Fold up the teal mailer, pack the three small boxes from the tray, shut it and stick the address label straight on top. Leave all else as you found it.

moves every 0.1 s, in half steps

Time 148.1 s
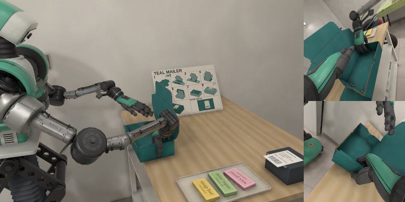C520 R502649486502600493466507594004t517543622i522562625m505562624r488562621l472561609e450594414 L473626528521597488416525548030t556396575i527356597m504347602r482355598l460378585e366603572

hold
hold
Lt504502500i500502502
Lt517517510i498510510m500506506r501502502l500500501
Lt522545528i497518516m500517514r502510510l501502503
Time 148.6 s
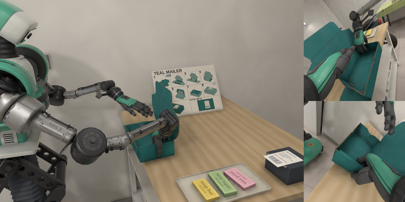C520 R502649486502600493466507594004t517543622i522562625m505562624r488562621l472561609e450594414 L473626528521597488416525548031t562400577i526360600m504348604r482356598l460377585e366603572

Lt501573543i495531523m500532520r504524519l505509510
Lt460589540m500534514r504529519l509514514
Lt445571523i498515509m500528509l510515513
Lt456539506i499509504m500515503r502514506
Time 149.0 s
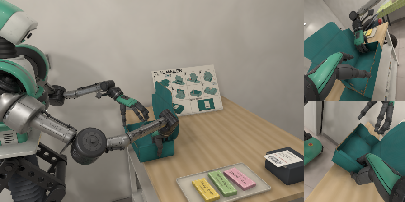C520 R502649486502600493466507594004t517543622i522562625m505562624r488562621l472561609e450594414 L473626528521597488416525548081t551482624i521389622m504384623r486382618l467388596e366603572

Lt480520497r501508503
Lt490509497i500503501
R500500494 L505498474499496502500t494497499i500505501m500506500r500507500l501503502
R501500482 L516498425499490504500t496492500i500505501r500506500l501503502
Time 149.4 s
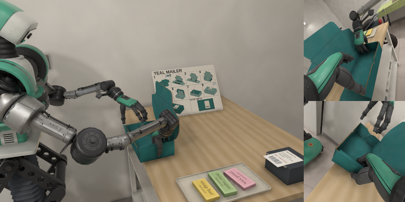C520 R502649486502600493466507594004t517543622i522562625m505562624r488562621l472561609e450594414 L473626528521597488416524548096t518511623i521395624m504394625r488393622l471396602e366604571

R501500467 L523498386497480503500t498491501i500508501m500505500
R502498457500502500500 L526498370498468501500t499493500i500506500m500505500r500505500l500502501
R501498452 L526496370498462501500t500493500i500505500m500505500l500503502
R502498451500502500500t500521490r500499500 L523494371498460501500t500494500i500505500m500505500r500505500
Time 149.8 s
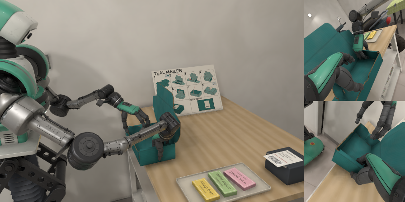C520 R502649479502600493467507594004t517543622i522562625m505562624r488562621l472561609e449595407 L478626505521597489408523532082t515499624i521404625m504401625r488400622l472400604e377614554

R502500451 L521494373495460503500t500494500i500506500m500505500r500505500e558526390
R503500453500502500500 L519494370495460503500t500493500i500505500m500505500r500505500l500505502e574500418
R502500459 L515496392498468501500t500494500i500505500m500505500r500505500l500505502e577480452
R503500463498502499500 L508496429t500495500i500505500m500505500r500505500l500505502e553480476
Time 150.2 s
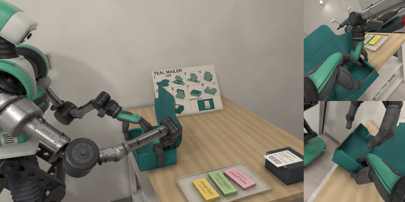C520 R503649468502600494468506595004t516543622i522562625m505562624r488562621l472561609e447596400 L483625477522597493403522502066t515491624i521411625m504408625r488407622l473408608e391615536

R501498475 L502500459500496500500t500495500i500505500m500505500r500505500l500506501e525490485
R499498489 L498500470i500505500m500505500r500505500l500504500
L499498477t500497500i500505500m500505500r500505500l500502500
Lt500497500i500505500m500505500r500505500l499499499
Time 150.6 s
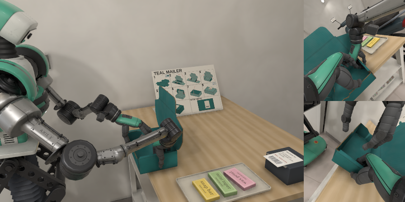C520 R503649465502600493469507595004t516543622i522562625m505562624r488562621l472561609e446595398 L483625470522597493403522500056t515486624i521417625m504414625r488413622l474416611e395614533

Lt500497500i500505500m500505500r500505500l499497498
L500500500t500497500i500505500m500505500r500505500l499497498
Lt500497500i500505500m500505500r500505500l499492498
Lt500497500i500505500m500505500r500505500
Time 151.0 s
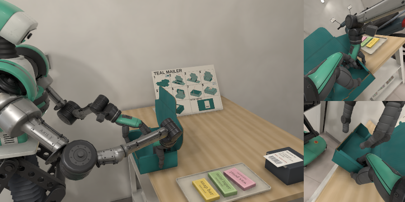C520 R503649465502600493469507595004t516543622i522562625m505562624r488562621l472561609e446595398 L483625470522597493403522500045t515482624i521424625m504421625r488420622l473416611e395614532

Lt500497500i500505500m500505500r500505500
Lt500497500i500505500m500505500r500505500
Lt500497500i500505500m500505500r500505500
Lt500497500i500505500m500505500r500505500
